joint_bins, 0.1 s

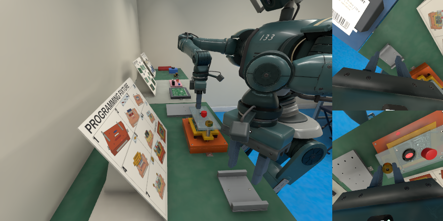R joints 98 25 -103 125 -90 78 109, 312 -51 120, 0 0 -100, 19 98 0, 26. L joints 105 92 -105 128 -91 90 -114, 314 381 143, 0 0 -100, 51 -86 0, 45. Torso joints 380. Base. Camera 487 633 400, -3 -91 -41, -100 4 -2

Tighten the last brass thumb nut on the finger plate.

128 128 128 128 128 128 129 1 128 128 128 128 128 128 128 104 128 128 128 128
